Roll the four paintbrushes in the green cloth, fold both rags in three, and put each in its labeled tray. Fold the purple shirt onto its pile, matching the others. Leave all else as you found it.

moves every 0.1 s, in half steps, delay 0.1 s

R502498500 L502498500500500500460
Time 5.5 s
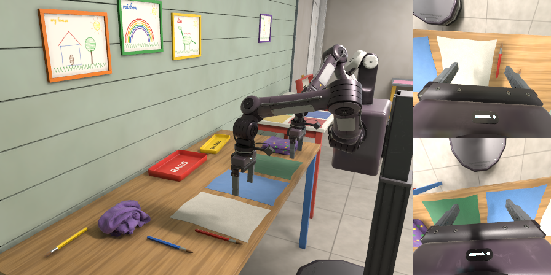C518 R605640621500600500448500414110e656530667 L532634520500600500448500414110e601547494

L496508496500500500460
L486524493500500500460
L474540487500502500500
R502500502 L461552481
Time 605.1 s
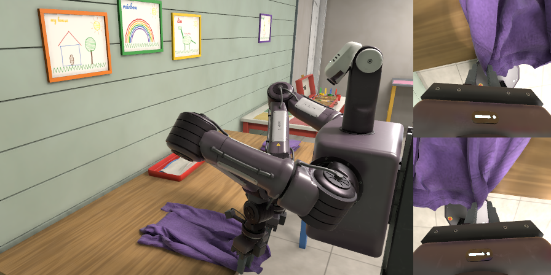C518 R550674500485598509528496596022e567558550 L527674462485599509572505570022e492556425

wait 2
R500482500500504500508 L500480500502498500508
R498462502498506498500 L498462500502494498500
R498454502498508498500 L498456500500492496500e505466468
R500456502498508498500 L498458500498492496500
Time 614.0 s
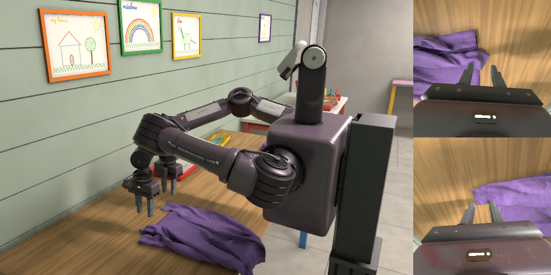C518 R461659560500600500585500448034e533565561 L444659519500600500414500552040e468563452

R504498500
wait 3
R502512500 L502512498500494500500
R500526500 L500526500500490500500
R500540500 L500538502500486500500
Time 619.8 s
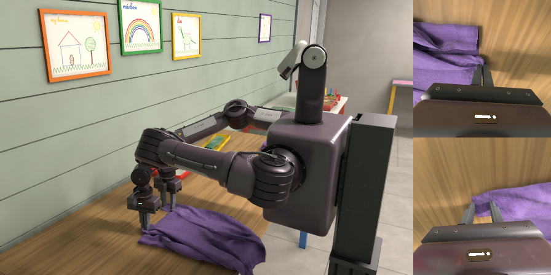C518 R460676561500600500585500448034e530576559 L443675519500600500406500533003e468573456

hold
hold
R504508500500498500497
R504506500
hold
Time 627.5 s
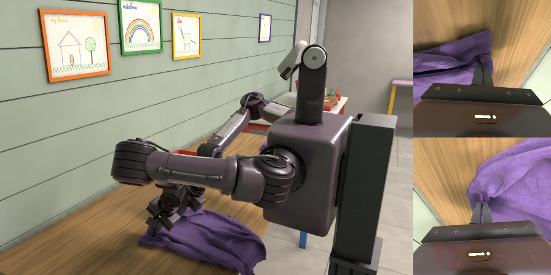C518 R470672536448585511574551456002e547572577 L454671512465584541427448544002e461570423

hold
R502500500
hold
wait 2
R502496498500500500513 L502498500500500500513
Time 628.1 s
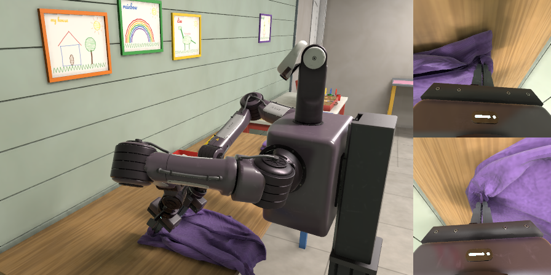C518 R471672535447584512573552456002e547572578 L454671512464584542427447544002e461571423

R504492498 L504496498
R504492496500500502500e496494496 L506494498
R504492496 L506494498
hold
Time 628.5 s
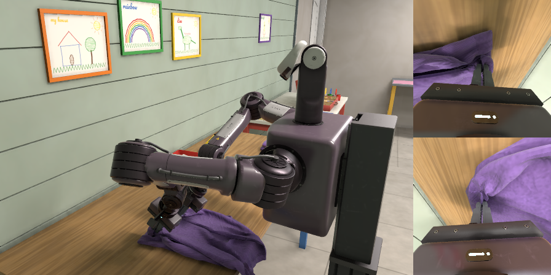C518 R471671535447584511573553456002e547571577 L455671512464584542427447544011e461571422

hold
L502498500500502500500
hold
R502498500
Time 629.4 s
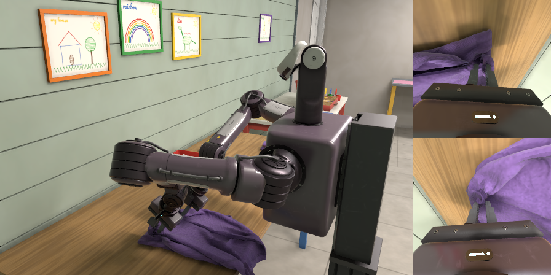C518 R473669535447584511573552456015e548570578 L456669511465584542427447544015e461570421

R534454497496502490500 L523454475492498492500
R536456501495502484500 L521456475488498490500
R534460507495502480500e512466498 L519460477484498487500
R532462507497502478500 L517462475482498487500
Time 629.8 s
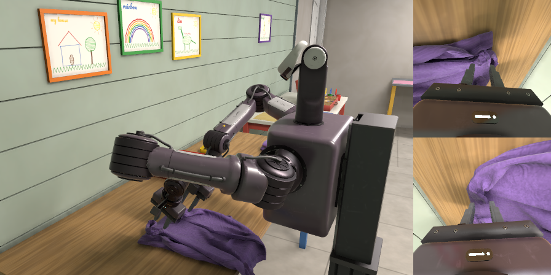C518 R480659534455589510577544454033e552565579 L460660505470589535424456547033e462564417

R532464509497502478500 L517462475482498487500
R534464509495504478500 L517462475482498487500
R534462509495504478500 L517462475482498487500
R532462509495502478500 L517462475482498487500
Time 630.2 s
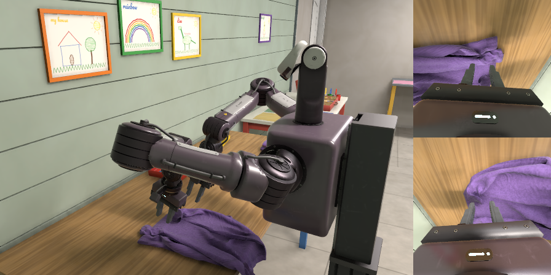C518 R487652536470595508582529451033e555558579 L464651500479595522419470551033e464558417

R532462509497502478500 L515464475484496487500
R530466507497502480500 L515466479484496489500
R526470505497502482500 L513470480486498491500e509476514
R522476505497502484500e502480490 L511476484488500490500e509476514
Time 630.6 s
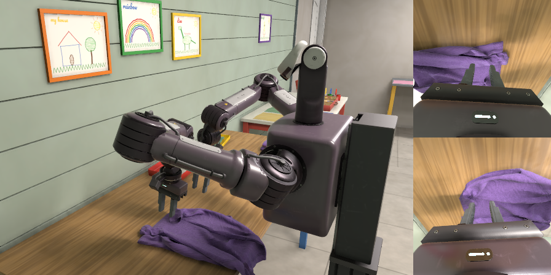C518 R493644538486599505585515449033e558554579 L467644495488599510416485551033e465554418

R516480503498502490500e502478490 L510480488492500492500e508480510
R510490502500500494500 L506490494496498496500e506488508
L504496498e502496506
R502500500500500500500
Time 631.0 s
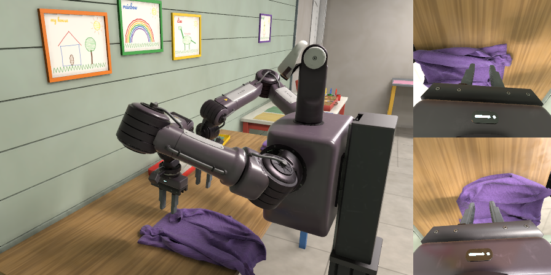C518 R496641539493600505585509449033e559550578 L468641493493600505415491551033e467549420

hold
R502500498500500500506 L502500498500502500503
R504502498500494500500 L500500496500504500500
R506504500500486500500 L496502494498506500500
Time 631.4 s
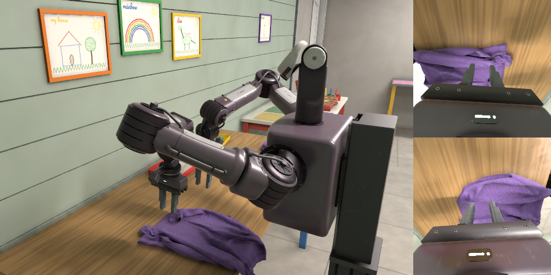C518 R496641539493600504586509449033e559550578 L468641493493600505415491552033e467549420

R508508502500480500500 L494502494498508500500
R510510504500476500500 L494502494500510500500
R510512502500472500500 L494502492500512500500
R510512502500472500500 L492502492498512500500
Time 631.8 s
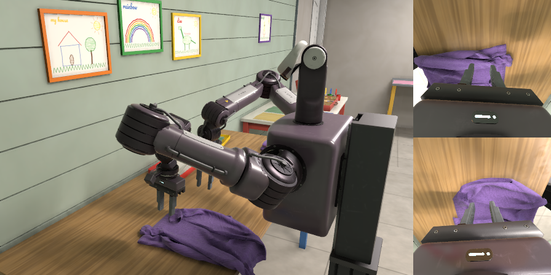C518 R497643540492600503593509464033e560551579 L467641492493600504419492558036e467550419

R510510502500474500500 L492502492498512500500
R510510502500474500500e506500504 L492502492500512500500
R510512502500474500500e506496502 L494502492500510498500
R510510500500474500500e506502506 L494502492498510498500
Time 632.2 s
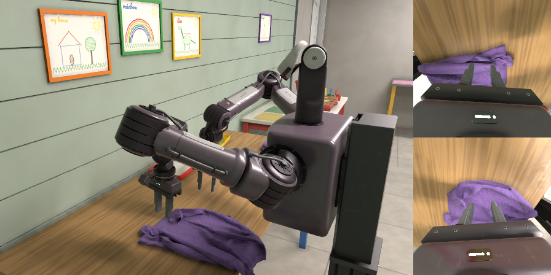C518 R499646540492600501598508484039e561551580 L464642490494600504424493565036e467550417

R508510502500474500500e504506506 L494502492498512500500
R508512502498474500500e506504506 L494502492498512500500
R510512502498474500500 L492502492500512500500
R510510502500474502500 L492502492500512500500
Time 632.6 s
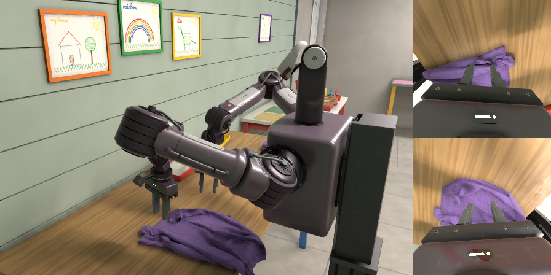C518 R501649541492600499600508504039e563552581 L462643489495600503430495571036e467550416

R510510500500474502500 L494502492498510498500
R512510502500474500500 L494502492498510498500
R510510502500474500500 L492502492500512500500
R508510502500474500500 L492502492500512500500
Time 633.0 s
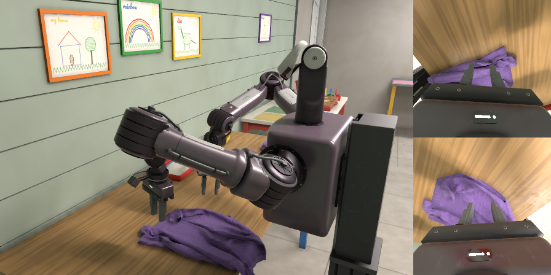C518 R503651541492600497597509524039e565552582 L460644487497600503437496577036e467550415

R510512502500474500500 L492502492498512500500
R510512502500474500500 L494502492498512500500
R510510502500474500500 L494502492498510500500
R510510502500474500500 L492502492500510498500
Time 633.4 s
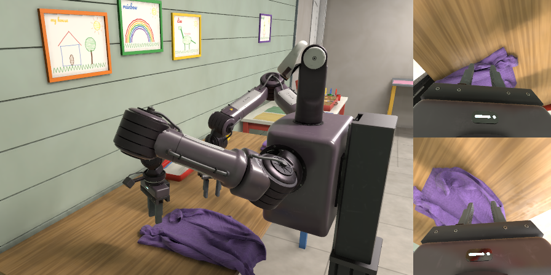C518 R504654542493600495590509543039e566553583 L458644486497600502444497583036e467551414

R510510502500474500500e498498498 L492504490500512498500
R510510502500474500500 L494504490498512500500
R510510500500474500500 L494502492498510500500
R512512502500474500500 L494502492498510500500
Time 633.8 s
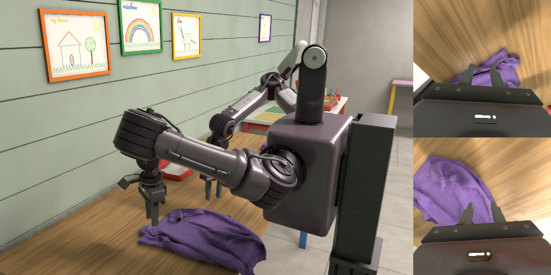C518 R506656542494600494580509560039e566553583 L456646484498600501451498587036e467551414

R510512502500474500500 L492502492500512500500
R510516502500474500500 L492502492500512498500
R510532500500474502500 L492502492498510498500
R510548500498476502500e492540512 L494502492498510500500
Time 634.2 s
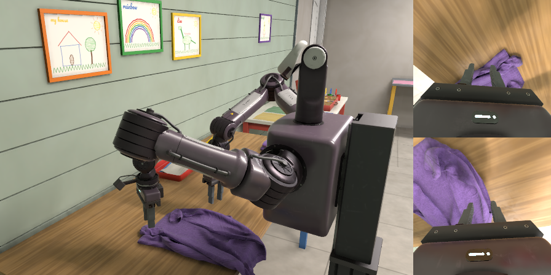C518 R508660543495600493566509575039e566554583 L454646483499600501459499591036e467551413

R512556500498480502500e490548512 L494502492500510500500
R510558500500484502500e492546512 L494502494500510500500
R506548498500488504500e496544510 L496500494498508500500
R506534498500490502500e498536508 L498500496498506500500
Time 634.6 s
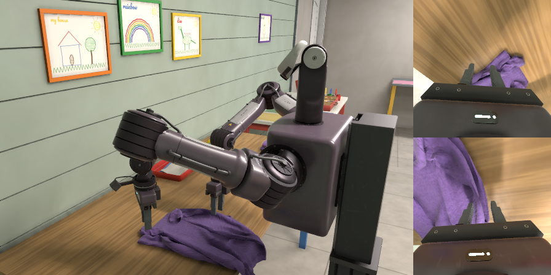C518 R510673542495600491554510583039e565563586 L452647481500600500466500594036e467551413

R504516500e498518504 L500498498
R502504500e496504500 L502498498
R502500498
hold
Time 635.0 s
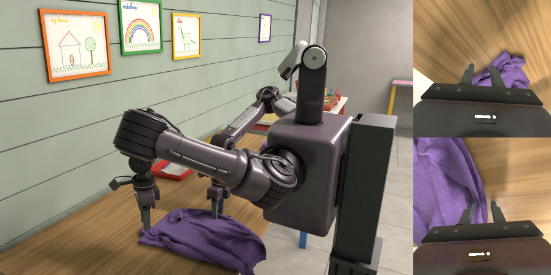C518 R510676542495599491551510585039e564568587 L452647481500600499468500595036e467551413

hold
R502500500
R502502500
R502504498
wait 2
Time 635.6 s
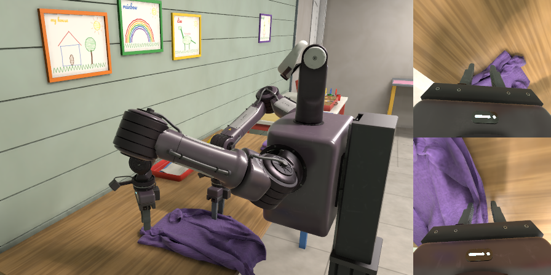C518 R510676542495600492551510585040e564568587 L452647481500600499468500595036e467551413

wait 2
R502504500498500500497
hold
R502504498498500502496
hold
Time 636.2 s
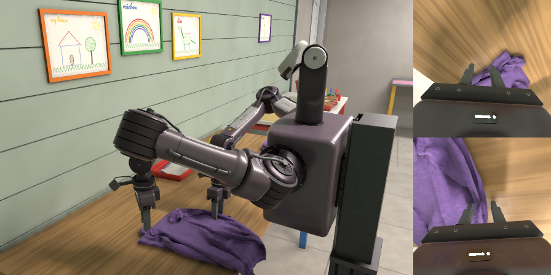C518 R510676542495600491552510585038e564568587 L452647481500600499468500595036e467551413

R500504496498500500497
hold
R500502496500500500497
hold
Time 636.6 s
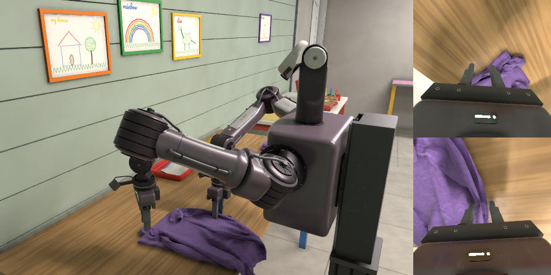C518 R510676543495599491552510585033e564568587 L452647481500600499468500595036e467551413

R502502498498500502497
hold
R504504500500500500497
hold
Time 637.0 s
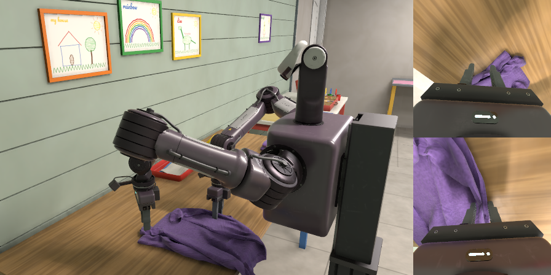C518 R510676542494599491552511585027e565568587 L452647481500600499468500595036e467551413

R502504500500500500497
hold
R504504500500500500497
hold
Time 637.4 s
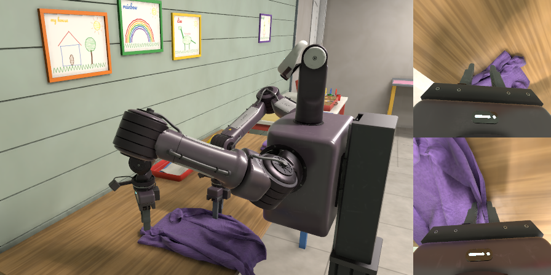C518 R510676542494599490551511585022e565568587 L452647481500600499468500595036e467551413

R504506502502500498497
hold
R504504502502500498497
hold
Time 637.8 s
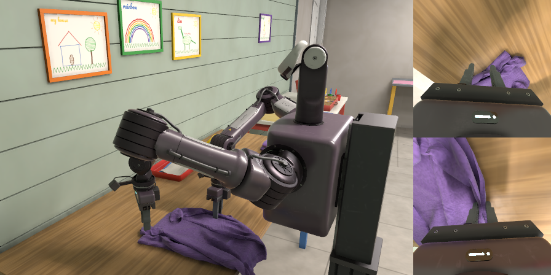C518 R510676542494599491551511585017e564568587 L452647481500600499468500595036e467551413

R504506502500500500497
hold
R506506504502500500497
hold
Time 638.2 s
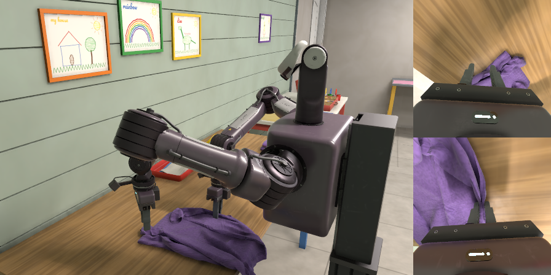C518 R510676542494599490551512585012e565568587 L452647481500600499468500595036e467551413

R506504502
R506504502500502498500
R504506502500502498497
R504504500502500498508
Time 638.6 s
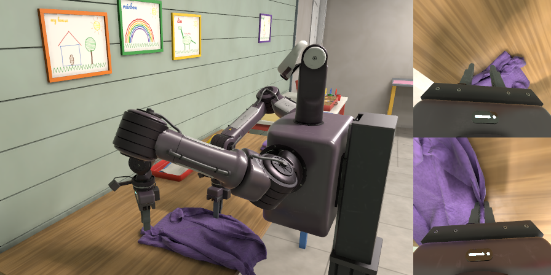C518 R510676542494599490551512585009e565568587 L452647481500600499468500595036e467551413

R502504498502500498497
R500504496
R498504494500500500500
R498504492500500500497
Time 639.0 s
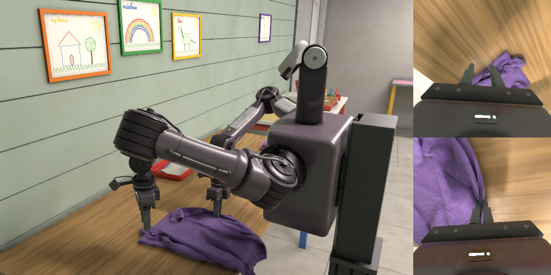C518 R510676542495599491552511585007e564568587 L452647481500600499468500595036e467551413

R498502492
R498502490
hold
R500504494500500500508
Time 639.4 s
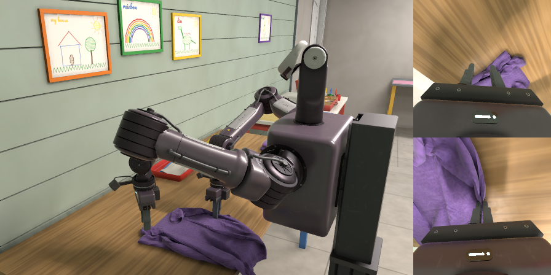C518 R509676540495599491552510585004e562568586 L452647481500600499468500595036e467551413

hold
hold
hold
R502494496504500498490
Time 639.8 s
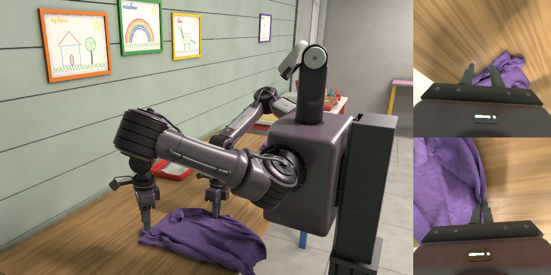C518 R509676540495599491552510585004e562568586 L452647481500600499468500595036e467551413

R502484496510500496500
R500478492514498491500
R498472488516498489500
R493470484520500489500
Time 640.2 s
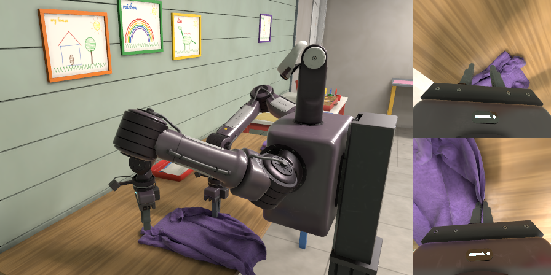C518 R508673539499600499551502586004e557566583 L452647481500600499468501595036e467551413

R491472480520500487500
R487476478522500487500
R485480473522500487500
R485488469522500487500e429484417
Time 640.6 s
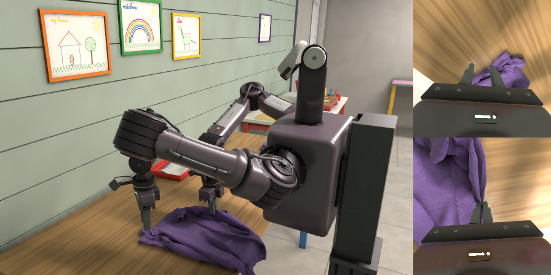C518 R506667534508599514551484585003e545561573 L452647481500600499468501595036e467551413

R485496469522500487500e432478404
R485504473522500487500e438486398
R487510474522500487500e446498400
R489516478520500489500e457512414
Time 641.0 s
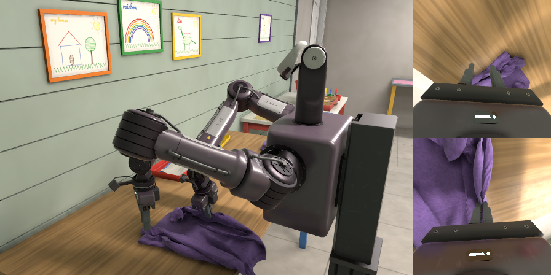C518 R502667528518594530548465580003e531557553 L452647481500600499468500595036e467551413

R491518482518500491500
R495518486514500491500
R498518490512500494500
R500510496
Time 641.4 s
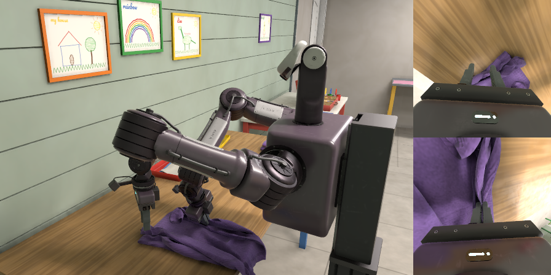C518 R500671524525588541545452575003e523562537 L452647481500600499468500595036e467551413

R502502498
R502498500500500500500
hold
hold
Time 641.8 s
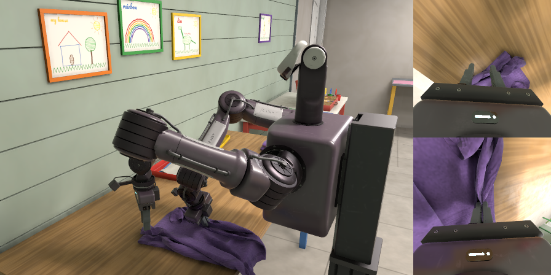C518 R500672523525587542545451574003e522563533 L452647481500600499468500595036e467551413

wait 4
R502506498
R500512496
R500508496
hold
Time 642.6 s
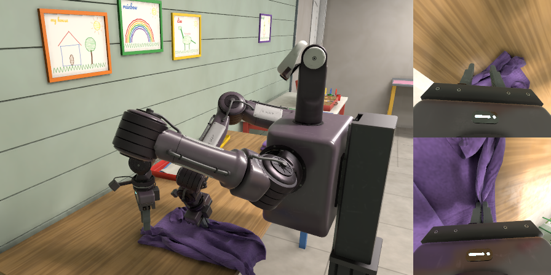C518 R499673523525587543545450574003e522565533 L452647481500600499468500595036e467551413

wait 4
R502500502500500500511
hold
hold
hold
